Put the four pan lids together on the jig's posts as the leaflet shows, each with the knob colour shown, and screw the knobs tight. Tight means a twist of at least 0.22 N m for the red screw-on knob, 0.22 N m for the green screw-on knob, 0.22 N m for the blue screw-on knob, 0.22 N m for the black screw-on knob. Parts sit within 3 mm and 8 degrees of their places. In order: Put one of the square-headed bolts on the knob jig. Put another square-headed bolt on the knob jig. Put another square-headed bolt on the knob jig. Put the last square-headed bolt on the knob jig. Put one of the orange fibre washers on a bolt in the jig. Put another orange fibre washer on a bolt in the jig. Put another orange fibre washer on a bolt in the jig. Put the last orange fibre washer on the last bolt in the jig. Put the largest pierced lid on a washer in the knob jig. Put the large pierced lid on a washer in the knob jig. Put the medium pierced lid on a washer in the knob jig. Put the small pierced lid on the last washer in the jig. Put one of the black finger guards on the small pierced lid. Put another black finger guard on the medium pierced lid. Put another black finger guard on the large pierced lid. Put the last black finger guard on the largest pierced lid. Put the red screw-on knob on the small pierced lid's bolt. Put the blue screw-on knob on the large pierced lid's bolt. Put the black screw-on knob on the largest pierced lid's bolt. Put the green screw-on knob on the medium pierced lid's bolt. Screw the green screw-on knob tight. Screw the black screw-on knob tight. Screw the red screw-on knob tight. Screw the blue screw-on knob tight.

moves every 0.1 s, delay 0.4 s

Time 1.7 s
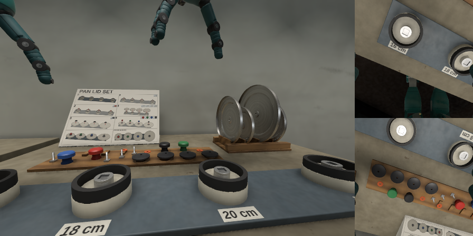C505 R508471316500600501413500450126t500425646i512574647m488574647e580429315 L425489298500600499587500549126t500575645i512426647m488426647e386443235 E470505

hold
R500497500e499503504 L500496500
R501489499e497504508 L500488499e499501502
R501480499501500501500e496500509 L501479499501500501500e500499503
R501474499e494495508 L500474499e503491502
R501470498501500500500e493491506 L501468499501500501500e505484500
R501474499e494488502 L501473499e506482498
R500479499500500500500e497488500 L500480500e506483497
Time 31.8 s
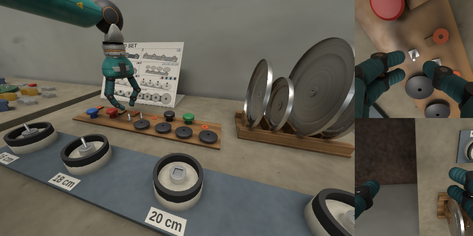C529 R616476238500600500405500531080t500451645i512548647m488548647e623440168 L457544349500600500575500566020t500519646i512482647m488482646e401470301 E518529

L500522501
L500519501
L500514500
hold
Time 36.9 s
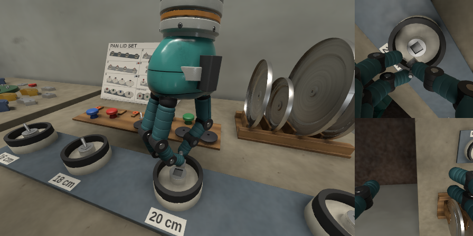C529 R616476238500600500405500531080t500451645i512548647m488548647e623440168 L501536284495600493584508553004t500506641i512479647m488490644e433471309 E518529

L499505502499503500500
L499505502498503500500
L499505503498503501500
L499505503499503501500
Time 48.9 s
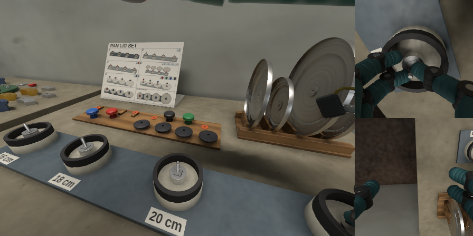C529 R616476238500600500405500531080t500451645i512548647m488548647e623440168 L558545267495599486570513570004t500506641i512479647m488490644e488479291 E518529

Lt500502500i500498500m500498500
L500496500t500502500i500499500m500498500
L500490500i500502500
L500481500t500502500i500504500m500498500
L500476500t500507502m500497501
L500479500t500509503m500496502
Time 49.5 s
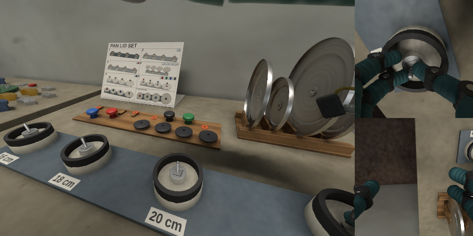C529 R616476238500600500405500531080t500451645i512548647m488548647e623440168 L558545267495599486570513570007t500507641i512478647m488489645e488479291 E518529

L500486500t500508503m500496502
L500493499t500505502m500497501
Lt500503501
Lt500502501
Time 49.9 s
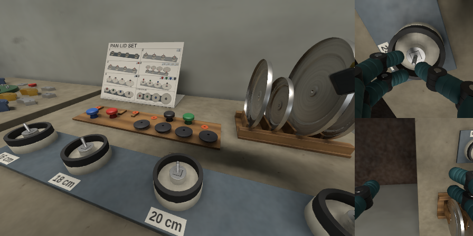C529 R616476238500600500405500531080t500451645i512548647m488548647e623440168 L558537267495599487570513570010t500511642i512481647m488486645e488475292 E518529

Lm500499500
Lm500499500
Lt500509503i500492503m500491503
Lt500522505i500475505m500475505
Lt500545503i500461503m500456503
Lt500545499i500453498m500453498
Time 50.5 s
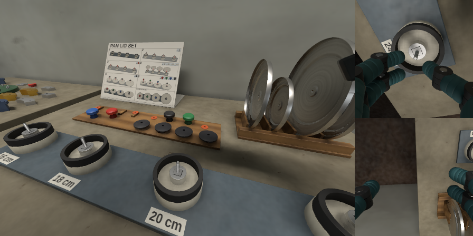C529 R616476238500600500405500531080t500451645i512548647m488548647e623440168 L558534267495599487570513570019t500519645i512482647m488483646e488472292 E518529

Lt500535495i500465495m500465495
Lt500518495
Lt500508497
hold
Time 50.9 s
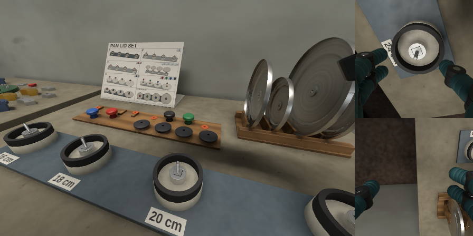C529 R616476238500600500405500531080t500451645i512548647m488548647e623440168 L558534267495599487570513570079t500549651i512454652m488452652e488472292 E518529

Lt500497499i500503499m500503499
L498500502t500488500i500511500m500512500
L497500503500501500500t500488500i500511500
L494500505t500489500i500511500m500511500
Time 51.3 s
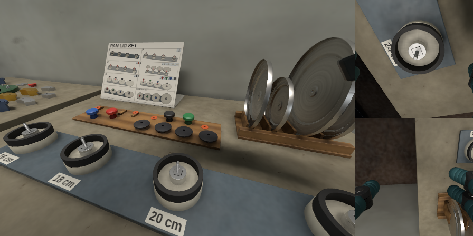C529 R616476238500600500405500531080t500451645i512548647m488548647e623440168 L558534267495599486570513570126t500574646i512427647m488427647e488473292 E518529

L490500507500501500500t500493500i500511500m500511500
L486500510501502499500t500495500i500511500m500511500
L484500512501503499500t500495500i500511500m500511500
L482500514501503500500t500494499i500511499m500511499
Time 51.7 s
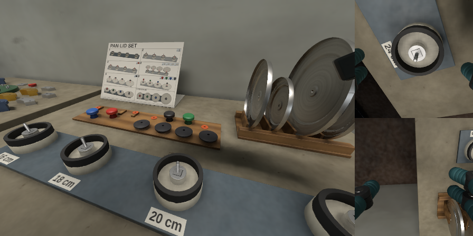C529 R616476238500600500405500531080t500451645i512548647m488548647e623440168 L557534268495599487570513570109t500563646i512437647m488437647e488472293 E518529

L480500515501503500500t500493499i500511495m500511495
L480500516501503500500t500492499i500512490m500511490
L480500517501503499500t500492499i500513485m500513485
L481500517501503499500t500491496i500511488m500511488
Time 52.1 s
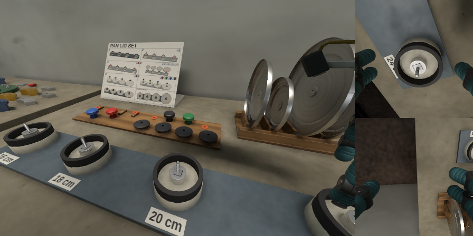C529 R616476238500600500405500531080t500451645i512548647m488548647e623440168 L551534272495599488573512568089t500556646i512450647m488450647e482472297 E518529

L482500518501503500500t500491493i500510493m500511493
L482500519501503500500t500491490i500510498m500510498
L483500519501503500500t500488487i500506499m500506499
L484500519501503500500t500489491i500505500m500506500
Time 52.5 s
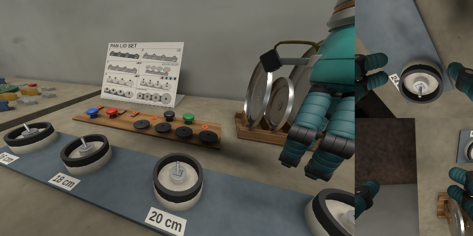C529 R616476238500600500405500531080t500451645i512548647m488548647e623440168 L542534280496599490576510565064t500547645i512467635m488466635e473472302 E518529

L485500520501503500500t500491495i500505500m500505500
L486500522501503499500t500494499i500504500m500504500
L488500522502503499500t500495500
L489500522502503499500t500496500i500500499
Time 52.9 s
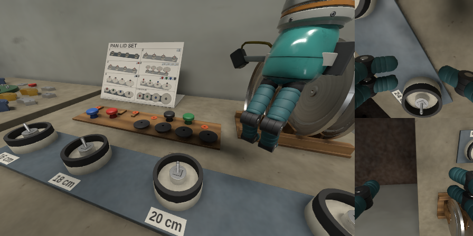C529 R616476238500600500405500531080t500451645i512548647m488548647e623440168 L535534288496600492579508561040t500533633i512476631m488476631e464471305 E518529

L490500523501503500500t500496499i500501499m500501499
L491500524501503500500t500497500i500501500m500501500
L492500525502503499500t500499499i500501500
L494502524502503499500t500499500i500502500m500502500
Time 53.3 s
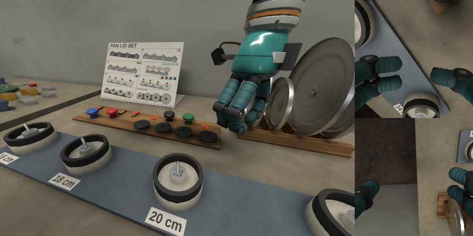C529 R616476238500600500405500531080t500451645i512548647m488548647e623440168 L529534298497600494582506557028t500525630i512480631m488480631e457471308 E518529

L495504525501503499500i500501500m500501500
L496506524501503500500t500498500i500499500m500499500
L497508523501503500500
L498510523502503499500t500499500m500499500
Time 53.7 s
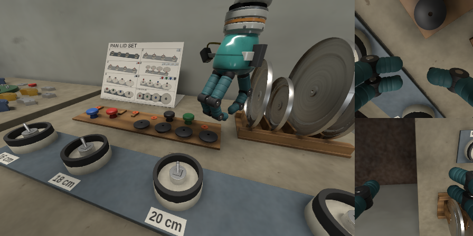C529 R616476238500600500405500531080t500451645i512548647m488548647e623440168 L525534308498600496584504554024t500522629i512481630m488481631e452470309 E518529

L498512523
L498513522501502499500
L499514521501503499500
L499514521
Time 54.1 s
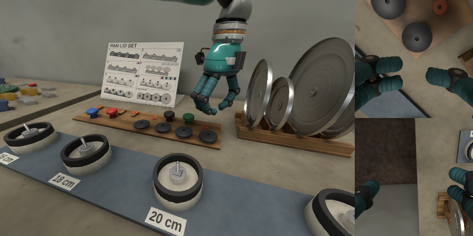C529 R616476238500600500405500531080t500451645i512548647m488548647e623440168 L524537319498600497587503550023t500521629i512480630m488481631e451471309 E518529

L500513520502502500500
L500511517502502500500
L500509514501502500500
L500506509
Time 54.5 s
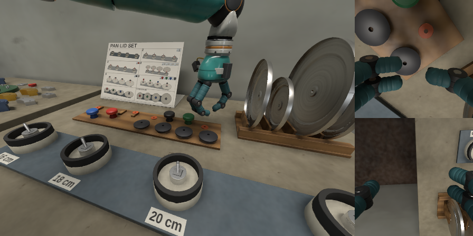C529 R616476238500600500405500531080t500451645i512548647m488548647e623440168 L523543329500600498588501547023t500521629i512480630m488481631e452474308 E518529

L500504505
hold
hold
hold
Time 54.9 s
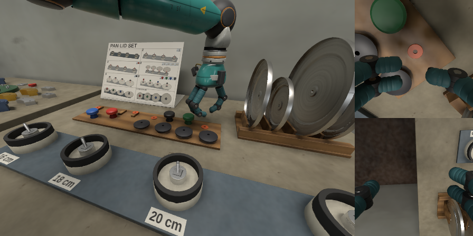C529 R616476238500600500405500531080t500451645i512548647m488548647e623440168 L523548336499600500590501544023t500521629i512480630m488481631e455477307 E518529

L500500500500502499500
L500502500500504499500
L500508499500505500500
L500515499500506500500
L500522500
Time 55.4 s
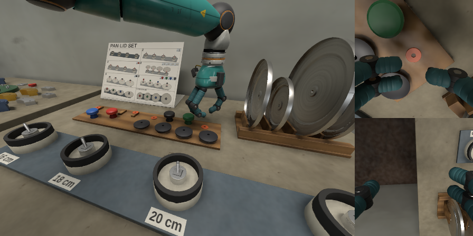C529 R616476238500600500405500531080t500451645i512548647m488548647e623440168 L523548337500600500590500544023t500521629i512480630m488481631e456478307 E518529

L500526500500502500500
L500521500
L500512500
L500506499
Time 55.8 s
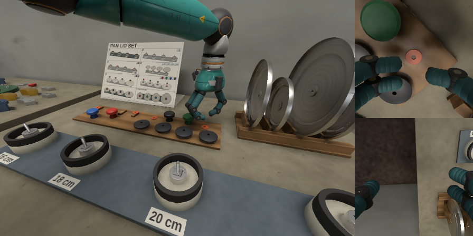C529 R616476238500600500405500531080t500451645i512548647m488548647e623440168 L523552336500600500593500537023t500521629i512480630m488481631e456479307 E518529

hold
hold
Lt500495500i500505500m500505500
hold
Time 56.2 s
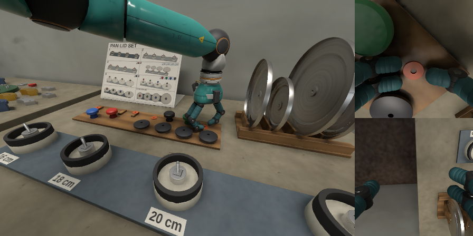C529 R616476238500600500405500531080t500451645i512548647m488548647e623440168 L523560336500600500593500536023t500521629i512480630m488481631e457484306 E518529

hold
L500501501t500497500i500505500m500505500
Lt500502500i500500501m500500501
Lt500500499i500501499m500501499
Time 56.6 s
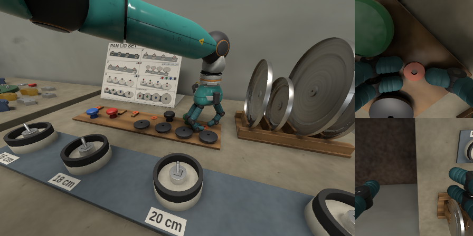C529 R616476238500600500405500531080t500451645i512548647m488548647e623440168 L523561336500600500593500536019t500519629i512482630m488483630e457484306 E518529

Lt500498498i500502499m500502499
Lt500497499i500503499m500503499
hold
hold
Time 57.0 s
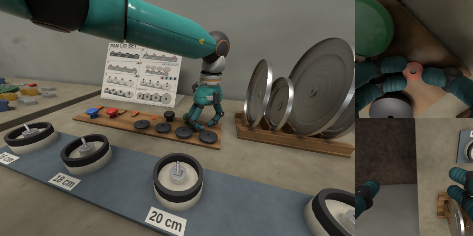C529 R616476238500600500405500531080t500451645i512548647m488548647e623440168 L523561336500600500593500536015t500517630i512485631m488485631e457484306 E518529

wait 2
L500493500
L500485500
L501472498
L502463493
L505459483500501500500
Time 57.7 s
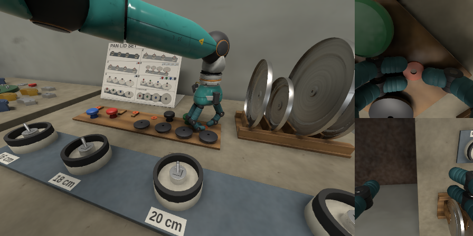C529 R616476238500600500405500531080t500451645i512548647m488548647e623440168 L523561336500600500593500536014t500517629i512485630m488486630e457484306 E518529

L508463470500503500500
L512475459500504500500
L515487453500505500500
L518496451499505501500
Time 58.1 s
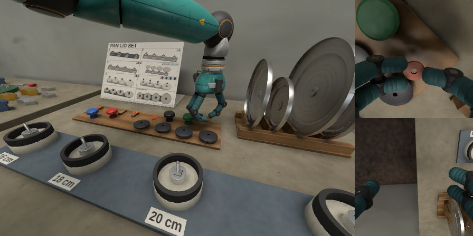C529 R616476238500600500405500531080t500451645i512548647m488548647e623440168 L524550335501600500593499536014t500517630i512486630m488486630e455478307 E518529

L519499451499505501500
L520500452499505500500
L522500452500505500500
L525500453500505500500
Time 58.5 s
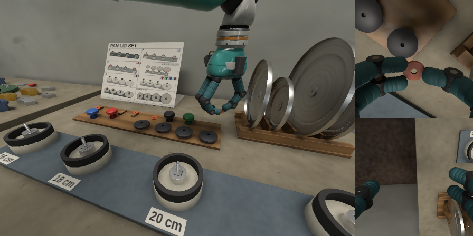C529 R616476238500600500405500531080t500451645i512548647m488548647e623440168 L528538318501600501595499530014t500517630i512486630m488486630e454472308 E518529

L527501454499505500500
L528501456499505500500
L529501457500505500500
L529502459500504500500
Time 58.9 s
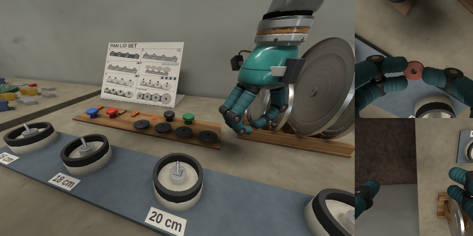C529 R616476238500600500405500531080t500451645i512548647m488548647e623440168 L537538297500600501597500523014t500517630i512486630m488486630e463472306 E518529

L528505461500504499500
L521507472500503499500
L513507483500502500500
L506504492
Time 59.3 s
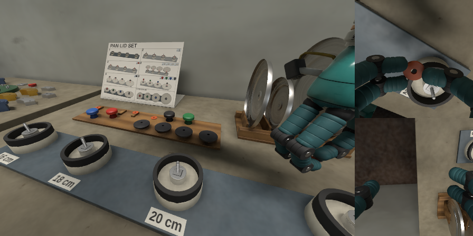C529 R616476238500600500405500531080t500451645i512548647m488548647e623440168 L549538277500600500599500515014t500517630i512486630m488486630e478473299 E518529

hold
hold
L500501501
L500503502
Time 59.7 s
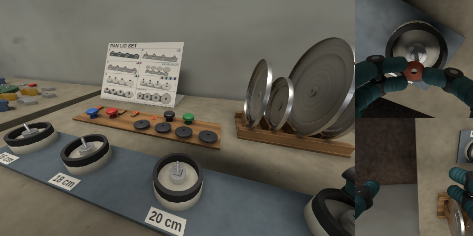C529 R616476238500600500405500531080t500451645i512548647m488548647e623440168 L558541264500600501599500511014t500517630i512486630m488486630e489475292 E518529

L500504502
L499504503
L499505503
L500505503
L500505502
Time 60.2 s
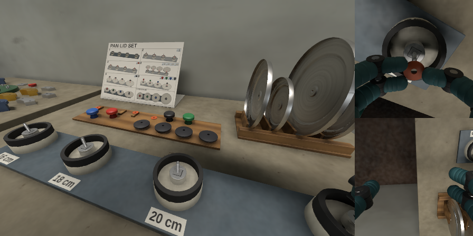C529 R616476238500600500405500531080t500451645i512548647m488548647e623440168 L559541264500600500599500511014t500517630i512486630m488486630e489475291 E518529

L500506501
L500506500
L500506500
L500505500
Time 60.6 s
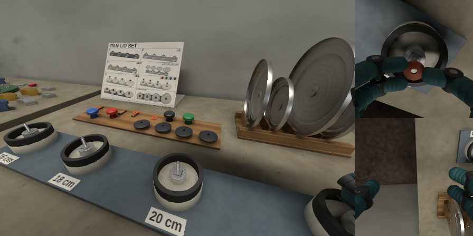C529 R616476238500600500405500531080t500451645i512548647m488548647e623440168 L558543265500600500599500511014t500517630i512486630m488486630e489476291 E518529

L500505499
L500506499
L500506500
L500505501
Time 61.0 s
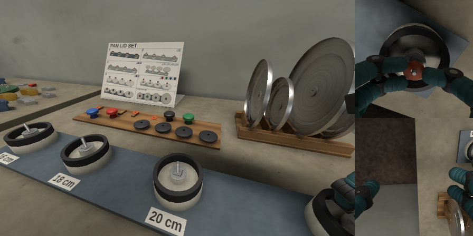C529 R616476238500600500405500531080t500451645i512548647m488548647e623440168 L558546265500600500599500511014t500517630i512486630m488486630e489477291 E518529

L500506500
L500506500
L500504500
L500500500
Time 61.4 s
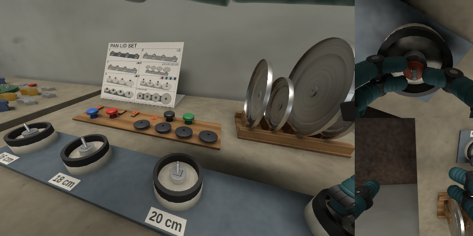C529 R616476238500600500405500531080t500451645i512548647m488548647e623440168 L558548265500600500599500511014t500517630i512486630m488486630e489479291 E518529

hold
hold
hold
hold
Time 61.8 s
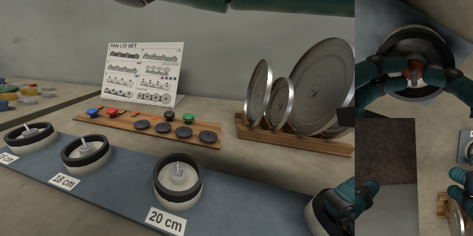C529 R616476238500600500405500531080t500451645i512548647m488548647e623440168 L558550265500600500599500511014t500517629i512486630m488486630e489480291 E518529

hold
Li500501499m500502499
Lt500499500i500501500m500501500
Lt500501500i500499500m500499500
Lt500503500i500498500m500498500
Lt500504500i500496500m500496500
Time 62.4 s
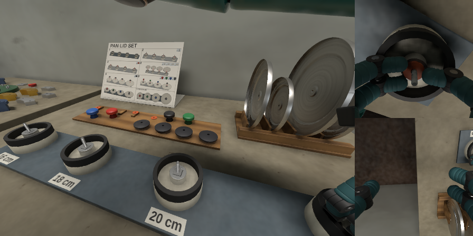C529 R616476238500600500405500531080t500451645i512548647m488548647e623440168 L558550265500600500599500511014t500517629i512486630m488486630e489480291 E518529

Li500496500m500495500
hold
Li500498500
hold
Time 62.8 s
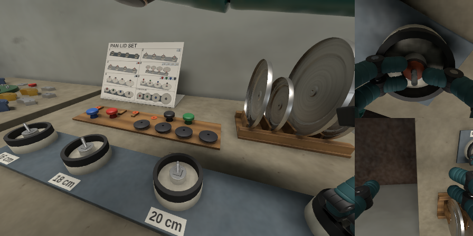C529 R616476238500600500405500531080t500451645i512548647m488548647e623440168 L558550265500600500599500511015t500518630i512485631m488486631e489480291 E518529

hold
L500499500
L500493500
L500485500
L498477502
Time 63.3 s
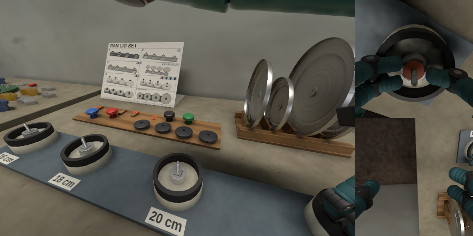C529 R616476238500600500405500531080t500451645i512548647m488548647e623440168 L558550265500600500599500511023t500521630i512481631m488481631e489480291 E518529

L494473505500501500500
L485480514500502500500
L476489522500503500500
L469497529499504500500
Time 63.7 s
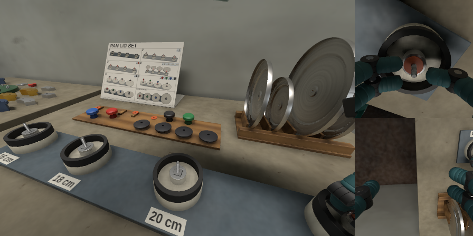C529 R616476238500600500405500531080t500451645i512548647m488548647e623440168 L558545265500600500599500511023t500521630i512481631m488481631e489478291 E518529

L465500534499505500500
L463500536500505501500
L462500536500505501500
L462500535500505500500
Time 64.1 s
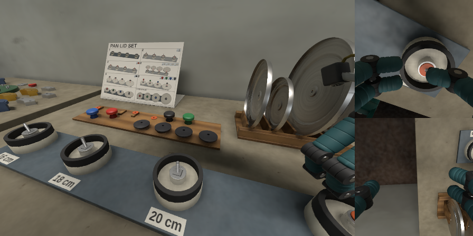C529 R616476238500600500405500531080t500451645i512548647m488548647e623440168 L551538273501600501600499507023t500521630i512481631m488481631e482473297 E518529

L462500535500504500500
L462500535500504501500
L462500536500505501500
L463500535500505500500
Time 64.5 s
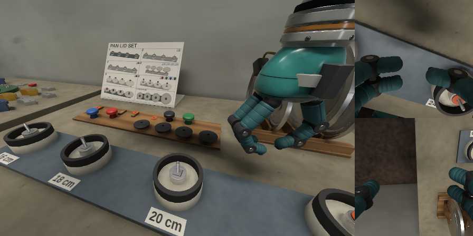C529 R616476238500600500405500531080t500451645i512548647m488548647e623440168 L534538288501600500600499500023t500521630i512481631m488481631e464472305 E518529

L462500536500505500500
L462500536500505501500
L463500535500504501500
L463500535500504500500
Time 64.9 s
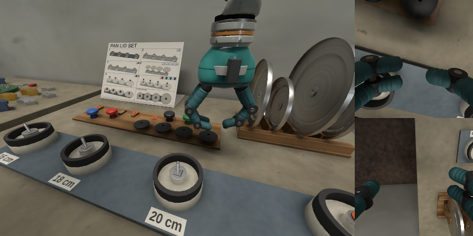C529 R616476238500600500405500531080t500451645i512548647m488548647e623440168 L518538304501600500600499492023t500521630i512481631m488481631e445471309 E518529

L462500536501505500500
L462500535501505500500
L462500535500505500500
L463500535500504501500
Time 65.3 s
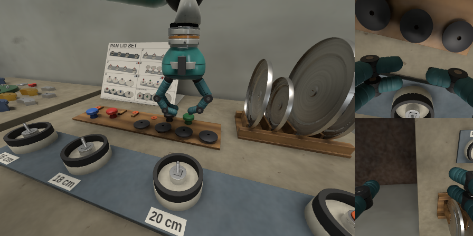C529 R616476238500600500405500531080t500451645i512548647m488548647e623440168 L501538320500600500599500486023t500521630i512481631m488481631e430470309 E518529

L463500535500504501500
L462501536500505500500
L462504535500505500500
L464511533501504500500
